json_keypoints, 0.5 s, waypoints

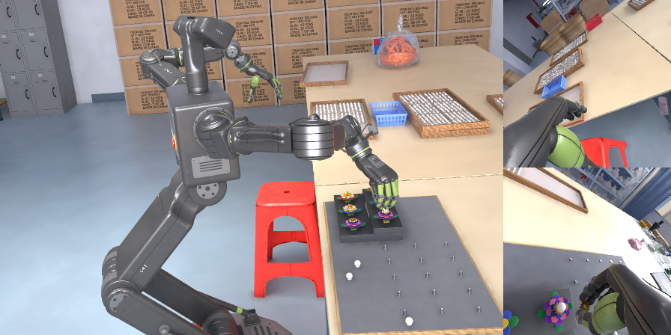R 452 -325 121, 0 0 -100, 56 -83 0, 13, tips 15 32 124, 21 59 126, 4 61 125, -12 54 122, -28 56 109. L 314 456 254, 0 0 -100, -100 0 0, 96, tips 15 12 123, 21 -106 124, 4 -106 125, -13 -107 122, -28 -104 102. Base. Camera -153 -1725 815, 17 92 -35, 97 -21 -9
{"right": {"points": [451.7, -324.4, 240.8, 442.5, -311.2, 120.7, 460.9, -338.7, 120.8], "thumb": [15.1, 31.9, 124.3], "index": [21.0, 59.1, 125.9], "middle": [4.2, 60.9, 125.2], "ring": [-12.3, 54.5, 121.7], "little": [-28.0, 56.3, 109.3]}, "left": {"points": [313.9, 455.8, 373.7, 255.8, 455.7, 253.7, 371.8, 455.8, 253.7], "thumb": [15.0, 12.0, 123.1], "index": [21.1, -105.6, 124.2], "middle": [4.0, -106.2, 125.3], "ring": [-12.6, -106.9, 121.5], "little": [-28.2, -104.4, 102.2]}, "base": [0.0, 0.0, 0.000]}

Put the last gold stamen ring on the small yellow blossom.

{"right": {"points": [435.7, -201.9, 229.9, 429.3, -194.1, 109.9, 441.1, -210.2, 109.9], "thumb": [15.4, 35.0, 124.1], "index": [20.8, 57.4, 125.7], "middle": [4.3, 60.2, 125.2], "ring": [-12.3, 54.9, 121.7], "little": [-27.9, 56.7, 109.3]}, "left": {"points": [314.2, 456.4, 373.4, 256.1, 456.3, 253.5, 372.1, 456.3, 253.4]}, "base": [-0.1, -0.1, 0.000]}
